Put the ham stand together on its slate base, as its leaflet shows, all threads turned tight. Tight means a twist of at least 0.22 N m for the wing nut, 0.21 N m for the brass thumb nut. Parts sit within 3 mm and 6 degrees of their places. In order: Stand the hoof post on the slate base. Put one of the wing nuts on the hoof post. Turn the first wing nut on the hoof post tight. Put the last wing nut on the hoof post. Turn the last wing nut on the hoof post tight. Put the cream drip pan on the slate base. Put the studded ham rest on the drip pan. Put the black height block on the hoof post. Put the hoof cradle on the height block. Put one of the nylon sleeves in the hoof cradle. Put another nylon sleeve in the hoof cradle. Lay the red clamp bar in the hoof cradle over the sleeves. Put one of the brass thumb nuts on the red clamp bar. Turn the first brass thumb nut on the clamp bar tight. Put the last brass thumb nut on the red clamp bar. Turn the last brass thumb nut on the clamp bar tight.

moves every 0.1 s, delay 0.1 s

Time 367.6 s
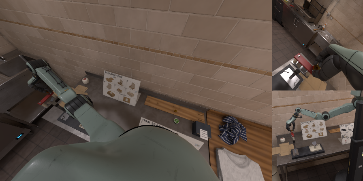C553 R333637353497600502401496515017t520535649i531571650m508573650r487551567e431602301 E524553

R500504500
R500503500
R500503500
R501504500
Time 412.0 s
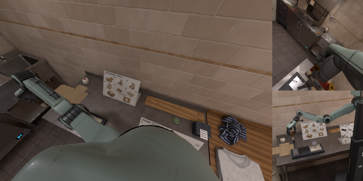C553 R324640332496600500401496512027t520530649i532575650m508578650r486551568e427609290 E524553

Rt500499500i499505500r501499507
Rt500502500r500500505
Rr500500503
hold
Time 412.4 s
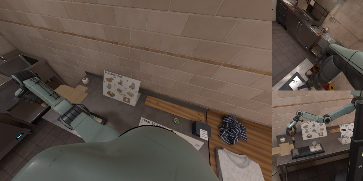C553 R324641332496600500401496512041t520525649i531586650m508586650r487549578e427609290 E524553

Rr500500501
hold
R501499498
R502498491
R504498483
R512499474
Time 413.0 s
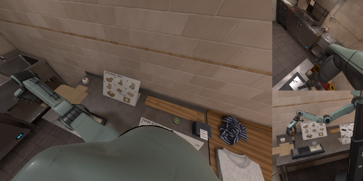C553 R324640331495600500401496512040t520526649i531585650m508586650r487549579e427611289 E524553

R520500474499500500500
R519500495
R513500519
R506501529
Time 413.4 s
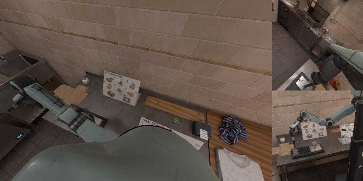C553 R330640323495600499401495512040t520526649i531585650m508586650r487549579e431621286 E524553

R503502530
R509504539m498499501
R514504549
R498506541m495498501
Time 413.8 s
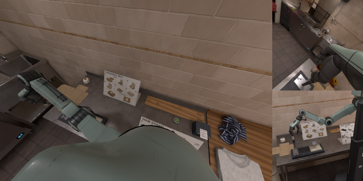C553 R332639332495600498401495509041t520526649i531585650m513588650r487549579e432617294 E524553

R478507520500504499500m493488498
R477502488
R486497457m500499499
R501498450
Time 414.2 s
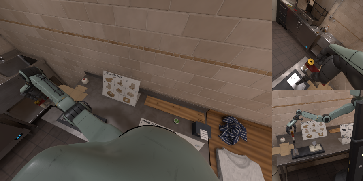C554 R326640335495600498401496512040t520526649i531586650m507585650r487549579e428609291 E524553

R514499460501500500500
R518502490
R515502520
R508501531
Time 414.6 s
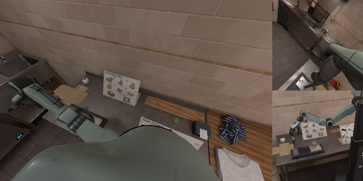C553 R330640322495600500401495512040t520526649i531586650m508585650r487549579e431621286 E524553

R503500529
R509501537m498498500
R517502545
R503502532m497488498
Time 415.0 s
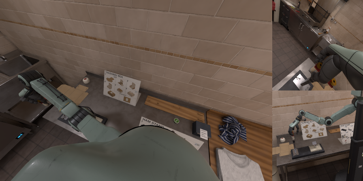C553 R333640334495600499401495511045t520526649i531587651m510595651r487549579e433617293 E524553

R481501511i497487498m499496499
R472498480m499500500
R479499458i500499500m501502500
R496501455i501501500
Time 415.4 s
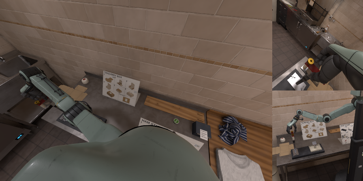C554 R326640336495600498401496512039t520526649i530584650m508584650r487549579e427609292 E524553

R514500463
R522500487i500501500
R519500515
R509500527
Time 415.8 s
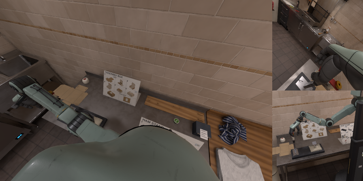C553 R330640322495600500401495512040t520526649i531585650m508586650r487549579e431621285 E524553

R501501527
R505501536
R516502546m497493499
R508501535m497489498
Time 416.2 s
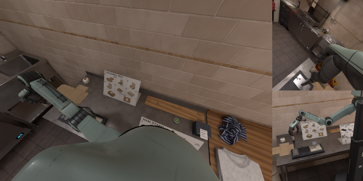C553 R332640333495600499401495511044t520526649i531586650m510594651r487549579e433617292 E524553

R486500514i498488499
R472497484m499500500
R476499462i500499500m500502500
R492501456
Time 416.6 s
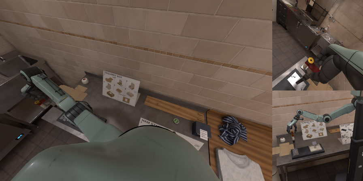C554 R327640337495600498401495512039t520526649i531585650m508584649r487549579e427609292 E524553

R511500462
R521499481
R520499509
R511500526
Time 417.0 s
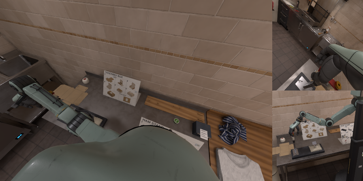C553 R329640322495600500401495512040t520526649i531585650m508586649r487549579e431620285 E524553

R502502528
R504502534
R515502544m498494499
R512501539m498489499
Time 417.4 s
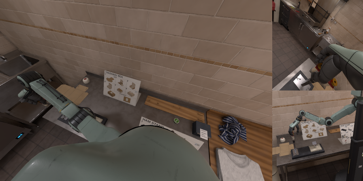C553 R332640332495600499401495511044t520526649i531585650m510594651r487549579e433617292 E524553

R490501519i497490499
R473499491i498490499m500499500
R474498466i500498500m500502500
R488500456
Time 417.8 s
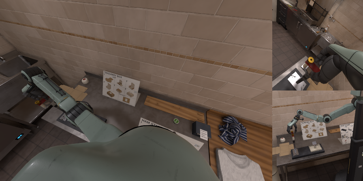C554 R327640337495600498401495512039t520526649i530585650m508584650r487549579e428609293 E524553

R508500460i501501500
R521499476i500501500
R521499504
R513500524
